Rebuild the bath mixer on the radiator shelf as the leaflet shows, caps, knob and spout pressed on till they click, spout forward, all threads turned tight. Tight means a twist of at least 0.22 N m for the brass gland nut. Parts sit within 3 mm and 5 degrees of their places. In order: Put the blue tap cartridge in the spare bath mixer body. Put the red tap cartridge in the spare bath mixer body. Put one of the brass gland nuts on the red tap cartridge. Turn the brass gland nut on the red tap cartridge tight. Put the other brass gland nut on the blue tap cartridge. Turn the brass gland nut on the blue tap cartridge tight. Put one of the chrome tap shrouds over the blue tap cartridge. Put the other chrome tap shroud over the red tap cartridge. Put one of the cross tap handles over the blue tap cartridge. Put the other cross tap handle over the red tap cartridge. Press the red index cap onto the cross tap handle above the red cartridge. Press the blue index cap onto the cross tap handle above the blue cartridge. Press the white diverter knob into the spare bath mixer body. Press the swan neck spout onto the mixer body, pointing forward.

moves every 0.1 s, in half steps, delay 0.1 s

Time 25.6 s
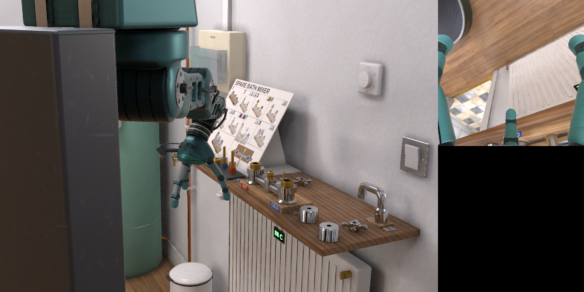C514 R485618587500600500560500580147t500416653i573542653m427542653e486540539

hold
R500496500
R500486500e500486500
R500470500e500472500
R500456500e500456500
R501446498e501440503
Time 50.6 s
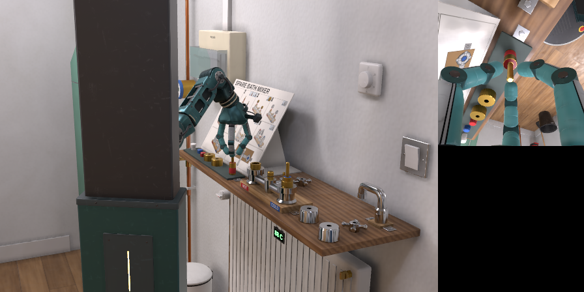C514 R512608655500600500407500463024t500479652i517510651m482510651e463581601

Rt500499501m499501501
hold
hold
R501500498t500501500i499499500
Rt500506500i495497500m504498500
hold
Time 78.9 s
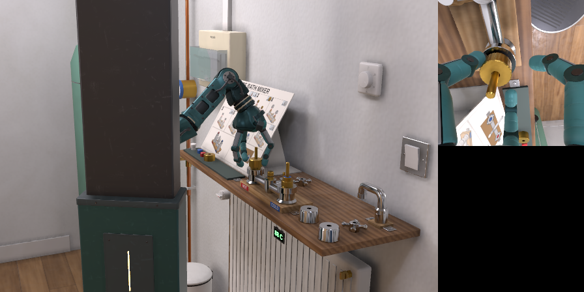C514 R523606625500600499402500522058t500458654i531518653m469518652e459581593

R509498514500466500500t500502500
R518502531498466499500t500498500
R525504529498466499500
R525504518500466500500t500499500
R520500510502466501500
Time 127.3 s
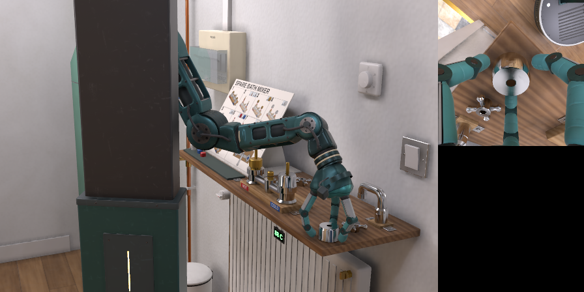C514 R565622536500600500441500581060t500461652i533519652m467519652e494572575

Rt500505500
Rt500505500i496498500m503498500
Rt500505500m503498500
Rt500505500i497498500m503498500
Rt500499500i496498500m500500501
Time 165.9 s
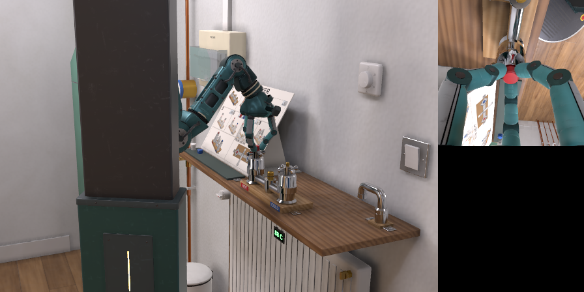C514 R528595627500600501400500496013t500485651i512507651m486508651e469580598

hold
R500494500500500500500
hold
hold
R500500500
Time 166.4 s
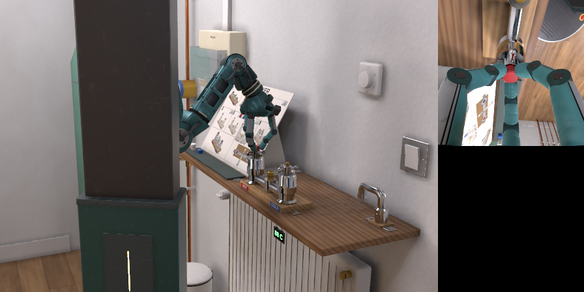C514 R528594627500600501400500496014t500485651i513507651m486508652e469580599

hold
hold
hold
R500500500
hold
hold
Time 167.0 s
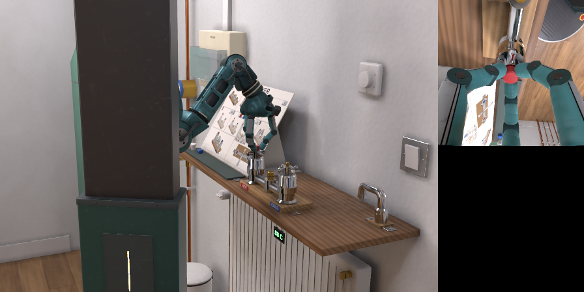C514 R528595627500600501400500496013t500485651i513507651m486508652e469580598

hold
Rt500523487i472484479m529483478
R500496500t500511494i485491491m515491491
R500494500t500499500i499500500m501500500
R500492500i501500500m499500500
Rt500499500i501501500m499500500
Rt500499499i501501499m499501499
Rt500497499i502501499m498501499
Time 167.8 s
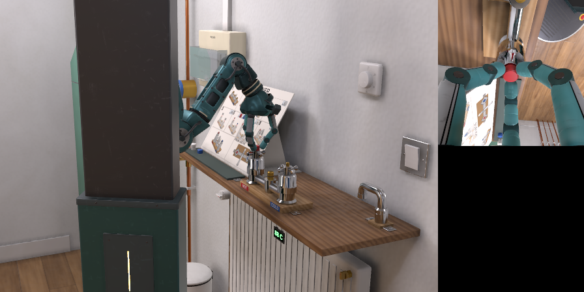C514 R528594627500600501400500496019t500482652i515509652m484509653e469580599

Rt500490500i509505500m492505500
Rt500490501i509505500m491505500
Ri508504501
hold
R499490504498500499500m499501501
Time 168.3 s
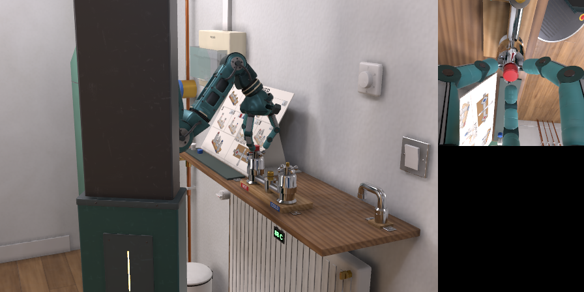C514 R528593627500600501400500496038t500472652i523514652m476514652e469580599

R497472507498498499500
R487466527498490499500
R475476552498480499500
R463494578500472500500
R455510592499466502500
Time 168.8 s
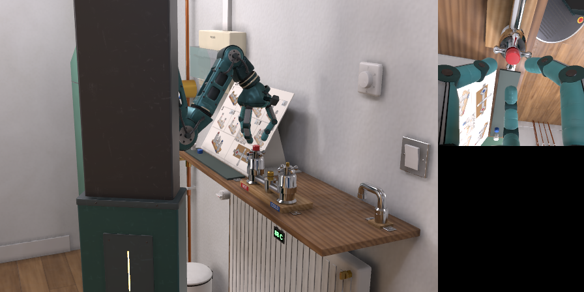C514 R526588632501600500401501490041t500471652i525514652m475515653e472579603

R452520599499466502500
R452524599502466501500
R452526599502468501500
R453526597502470501500
R454526600502472501500
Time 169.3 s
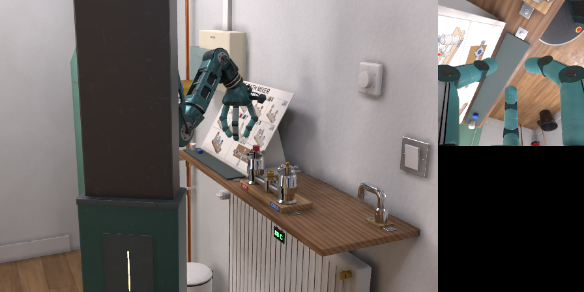C514 R514593657501600499408500461041t500471652i525514652m475515653e469578609

R454526600502472501500
R452526599502474501500
R453526597502476501500
R455526598502478501500
R454526600502480501500
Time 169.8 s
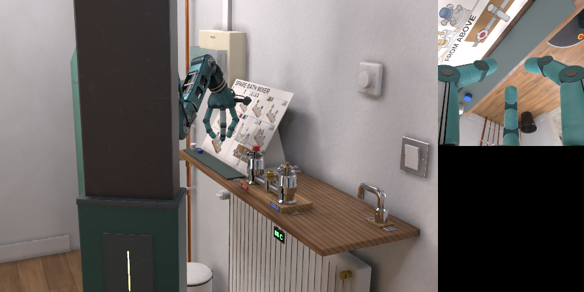C514 R502599682501600499420500440041t500471652i525514652m475515653e467576619

R454526600502482501500
R454526600502484501500
R455526598502484501500
R455526596504486500500
R461522583504488500500
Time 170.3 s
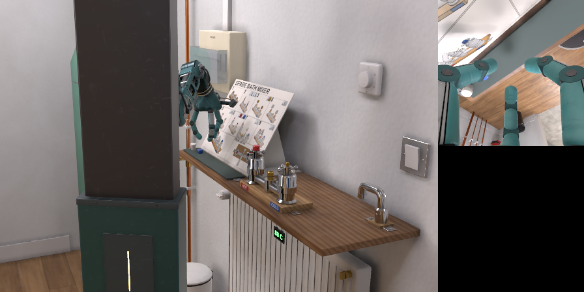C514 R490606708500600498431499428041t500471652i525514652m475515653e465569634

R471516564502492501500
R485508537502496501500
R496504516
hold
hold
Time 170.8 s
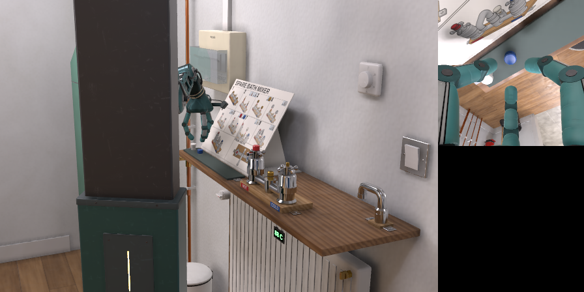C514 R483610722500600499436500424041t500471652i525514652m475515653e463563644

R501502498m501499499
R502516501i499500500
R502532501t500506498i492495497m509495497
R503544499t500501500i498499500m501499500
R501548498t500503500i495497499m504498499
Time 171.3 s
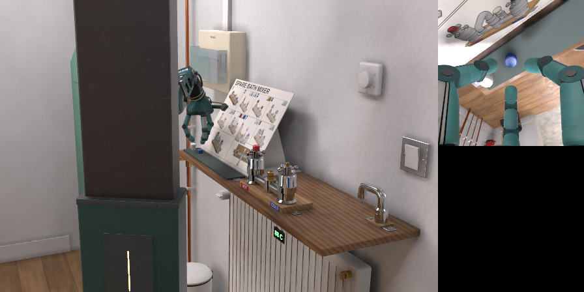C514 R483613722500600500436500424037t500472652i523513652m477513652e463563643

R501540498t500511496i487492494m513493494
R500528500t500499500i499500500m500500501
R500514500t500505499i494497498m506496498
Rt500495503i509505504m492505504
hold
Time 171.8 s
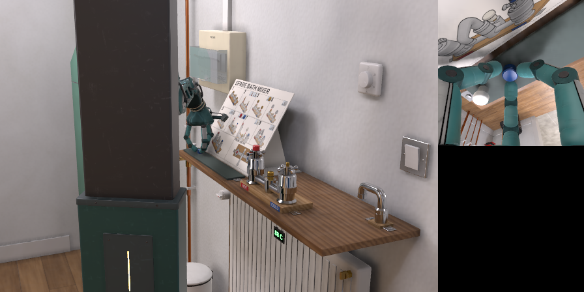C514 R483622722500600500435500424022t500478651i515509650m484509650e463563643

Ri507504503
Rt500502501i499499501m501499501
Rt500505500i496498500m504498500
Rt500505500i495497500m505497500
Rt500506500i495497500m505497500
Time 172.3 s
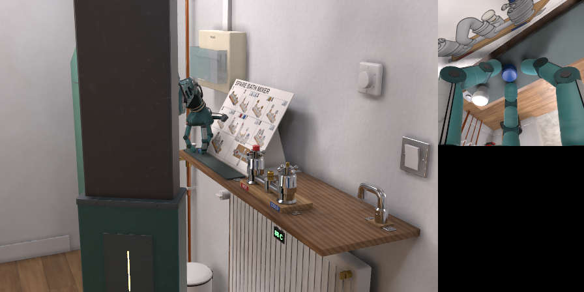C514 R483622722500600500435500424028t500478653i520511653m480511653e463563643

Rt500505500i495497500m504497500
Rt500505500i495497500m505497500
Rt500502499i498499499m502499499
Rt500511494i486492492m514492492
Rt500520488i475486482m525486482
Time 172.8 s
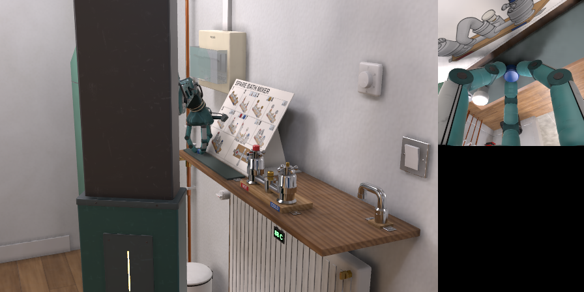C514 R483622722500600500435500424018t500483653i515509653m485509653e463563643

Rt500526484i469482475m531482475
R501496498t500525485m530482476
R503482493i470483477m530483477
R508466484500502500500
R521454459500506500500
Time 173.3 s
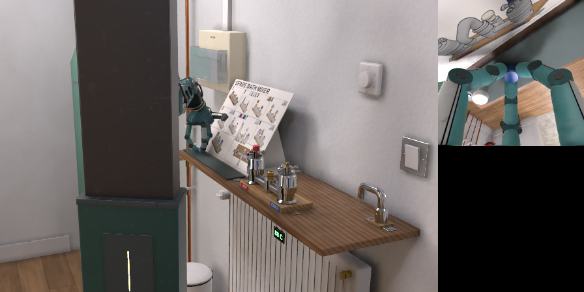C514 R484620721500600500435500424014t500485652i514508652m487508651e463564642

R534450432500510500500
R541454413499512502500
R544456405499514502500
R545460404498516499500
R545460404498518499500
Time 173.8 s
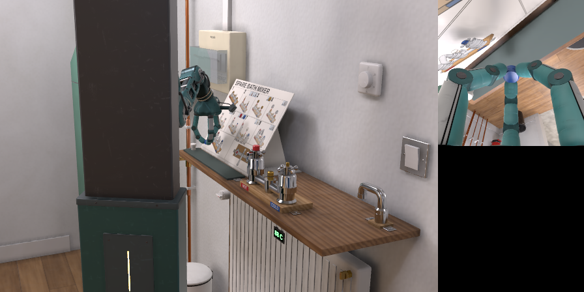C514 R492608704500600501429501429014t500485652i514508652m487508651e465571630

R544460405497518501500
R545460404497520501500
R545462404498522499500
R545464402498524499500
R547466403497524501500
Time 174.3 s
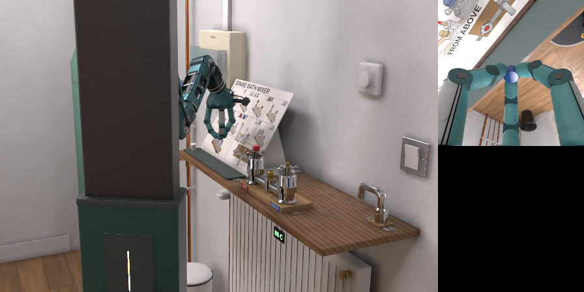C514 R503598680500600501418501442014t500485652i514508652m487508651e468576617

R547468403497526501500
R548472401498530499500
R548476401498532499500
R547480398498534499500
R549484399498536499500
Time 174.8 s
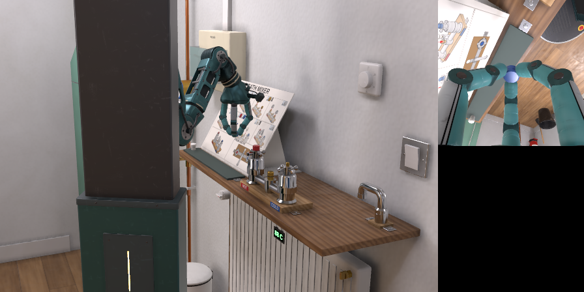C514 R514590655500600501407500464014t500485652i514508652m487508651e470578609

R549488399497536501500
R549490399497538501500
R549494399498538499500
R549498399498540499500
R549500399498540499500
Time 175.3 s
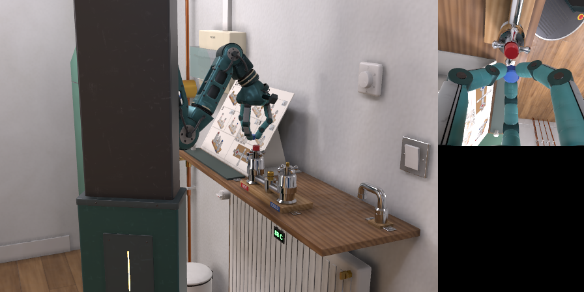C514 R526587629500600501400500495014t500485652i514508652m487508651e473579602

R549500397498540499500
R549500397498538499500
R549500397498536499500
R549504399498536499500i470482477m529483478
R547508403498534499500
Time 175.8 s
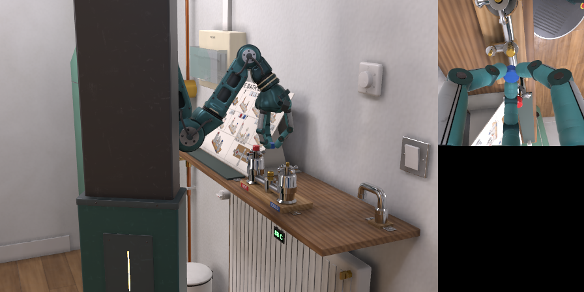C514 R538587603500600501404499529014t500485652i514508652m487508651e479578596

R536512424496524499500
R524516449498516499500
R512512475498508499500
hold
hold
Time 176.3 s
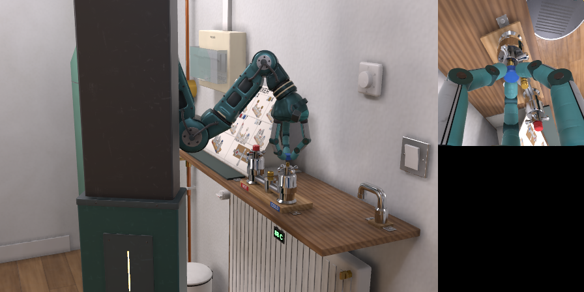C514 R546590586500600501412499547014t500485652i514508652m487508651e483577592

hold
R502502501
R501506503
R499508502
R499510502
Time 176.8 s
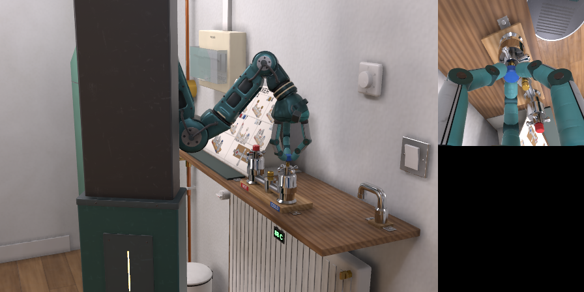C514 R546591586500600500412500547014t500485652i514508652m487508651e482578592

R499512502
R499512502
R500512500
R500514500
R500514500
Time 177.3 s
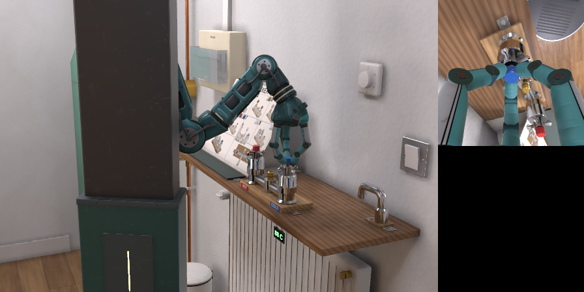C514 R546593586500600500412500547014t500485652i513508651m487508651e480578592

R500508500
R499508502
R499510502
R499514502
R499516502
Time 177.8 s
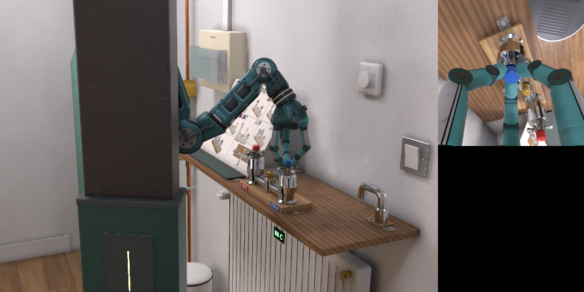C514 R546595586501600500412501547013t500485652i513508651m487508651e479578592

R499516502
R501518503
R502500501500500500500i471482478m528483480
Rm529483478
R502504501499500502500
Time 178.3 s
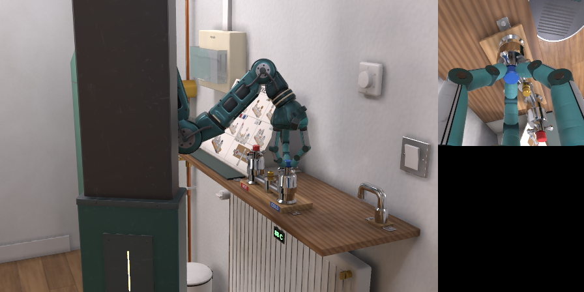C514 R546595586501600500412501547013t500485652i513508651m487508651e479578592

R501502503
hold
hold
R501498503
R499492502
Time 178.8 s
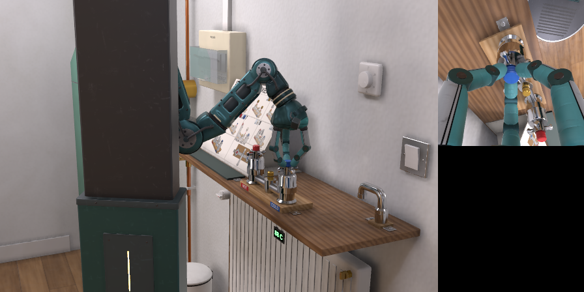C514 R546595586500600500412501547013t500485652i513508651m487508651e479578592

hold
hold
hold
R497500501
hold
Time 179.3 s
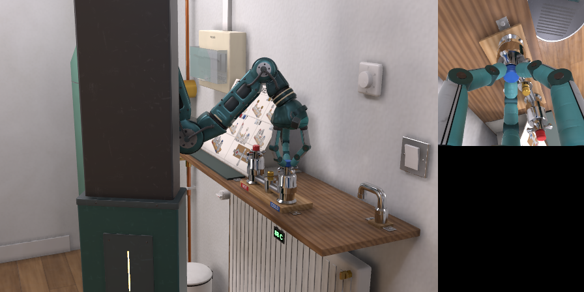C514 R546594586500600500412500547014t500485652i514508652m487508651e479578592

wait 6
R499498502t500518490i478487485m522487485
R499496502t500505498i493496497m507496497
R499492502t500499500i501500500m499500500
Rt500499500
Rt500499499i501501499m499501499
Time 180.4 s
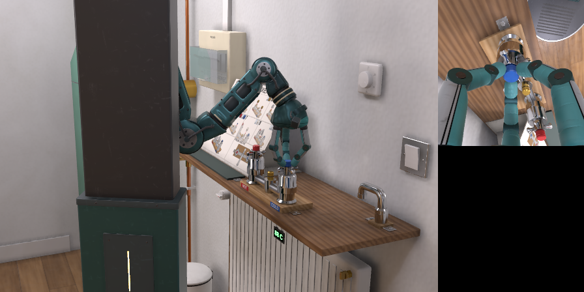C514 R546594586500600500412500547017t500483653i515509652m486508652e479578592

Rt500499499i501501499m498501499
R500498500t500494499i505503499m494503500
Rt500487500i510506500m490506501
Rt500489501i509505501
Rt500494501
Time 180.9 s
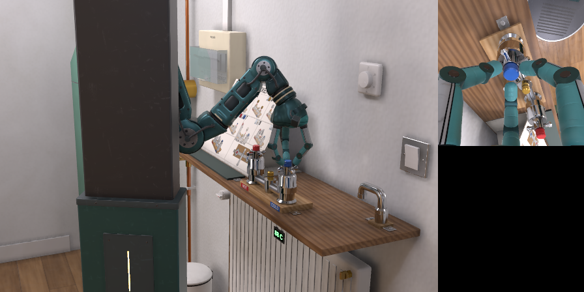C514 R546593586500600500412500547031t500475652i520512651m480512651e480578592

Rm497502500
hold
R500494500
R499476504
R496456511500496500500
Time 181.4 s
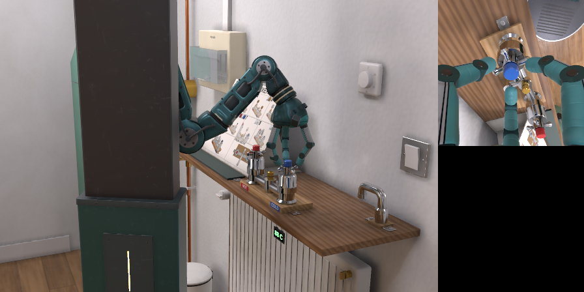C514 R546593586500600500412500547044t500469653i526515652m474515652e480578592

R485452533502490501500
R473462558502482501500
R459482581500474500500
R452500595499466502500
R450510600499464502500
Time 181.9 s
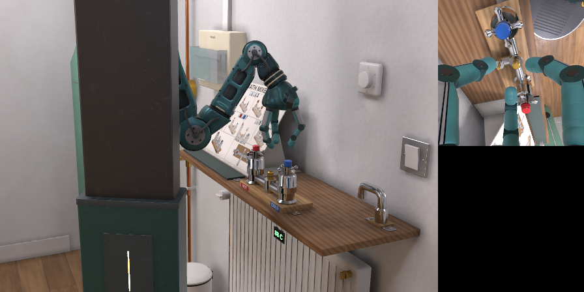C514 R540584599501600500406501533044t500469653i526515652m474515652e483577595

R451516603502462501500
R451518601502462501500
R452518599502462501500
R454518600502460501500
R453518602502460501500
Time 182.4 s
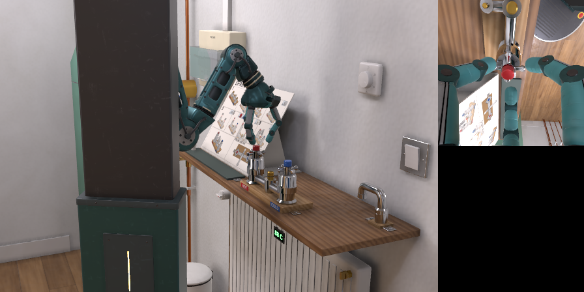C514 R528588625501600500400501500044t500469653i526515652m474515652e473579601

R451518601502462501500
R451518601502462501500
R453518602502464501500
R453518604502466501500
R453518604502466501500
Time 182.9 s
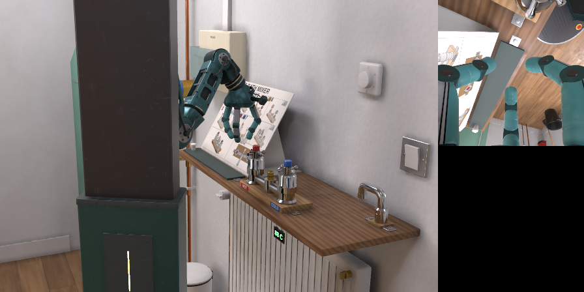C514 R515592651501600500406500467044t500469653i526515652m474515652e469579606

R453518604502468501500
R453518604502470501500
R453518604502472501500
R451518601504474501500
R453518602504476501500
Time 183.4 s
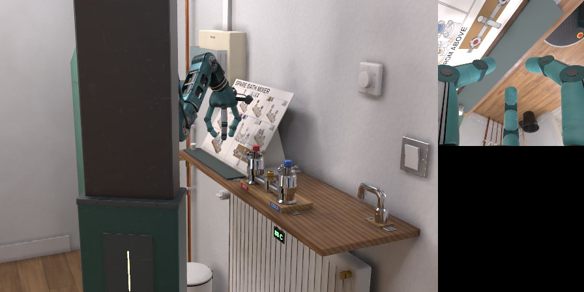C514 R503597678500600499418500443044t500469653i526515652m474515652e468577616

R453516602502478501500
R453516604502480501500
R453518604502482501500
R453518604502484501500
R453516602502484501500
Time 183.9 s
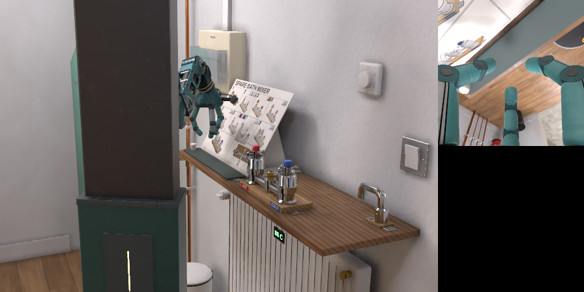C514 R490602704500600499430500429044t500469653i526515652m474515652e466571630

R453516602502484501500
R453516602502486501500
R455516596502488501500
R465512577504492500500
R477508553504494500500
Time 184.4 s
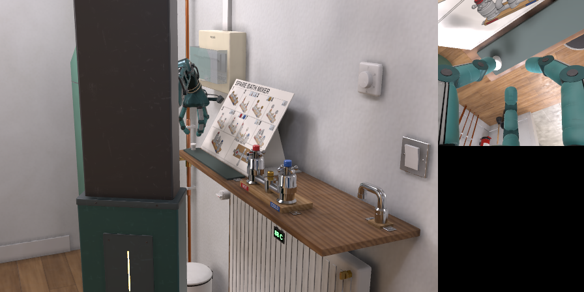C514 R478606729500600499440499420044t500469653i526515652m474515652e462559649

R490504526
R499500508502500501500
hold
hold
hold
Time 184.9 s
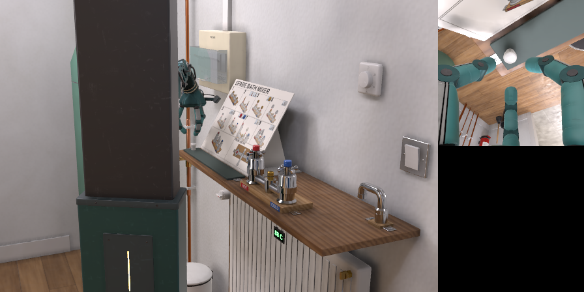C514 R476607734500600500441500419044t500469653i526515652m474515652e461554654

hold
R501502503
hold
hold
hold
R502516501t500504500i497498500m502499501
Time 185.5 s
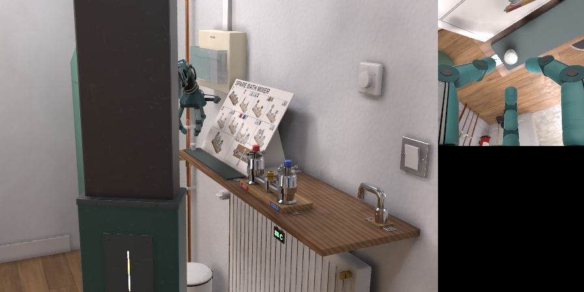C514 R476607734500600500441500419044t500469653i526515652m474515652e461553654

R503536499498500499500t500504499i496498499m503498500
R503550499t500511496i487492495m513493495
R502550501t500501500i499500500m501499500
R500542500t500506498i493496497m507496497
R500528500t500496502i505503503m496502503
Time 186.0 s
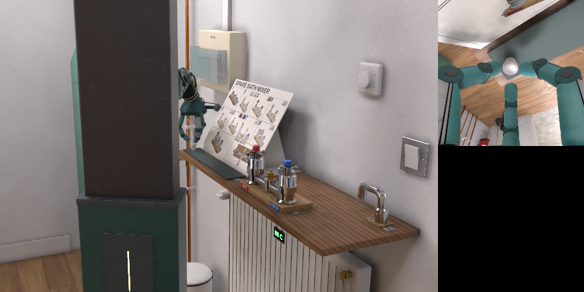C514 R477616734500600499441499419026t500477651i518510650m481511650e461553654

R500514500m497502502
hold
hold
hold
Rt500503500i497498500m503499500
Rt500505500i495497500m504497500
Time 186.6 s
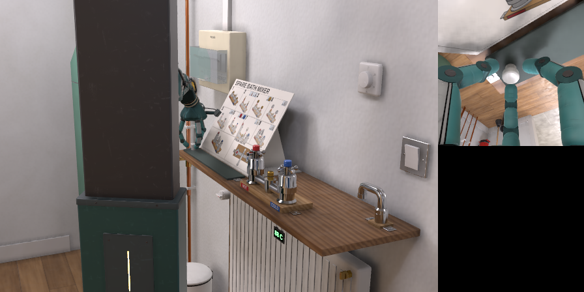C514 R477620734500600500441500419035t500474652i522513653m478513653e461552655

Rt500505500
Rt500505500i495497500m505497500
Rt500505500i495497500m505497500
Rt500505500i495497500m505497500
Rt500505500i495497500m505497500
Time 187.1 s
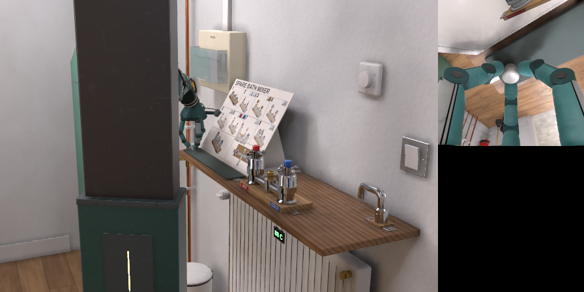C514 R477620734500600500441500419021t500481653i516509653m484509653e461552655

Rt500509496i487493493m512493493
Rt500518490i476486483m524486484
Rt500526483i468481473m532482474
R501498498t500525484
R505482493t500524485i470482476m531482476
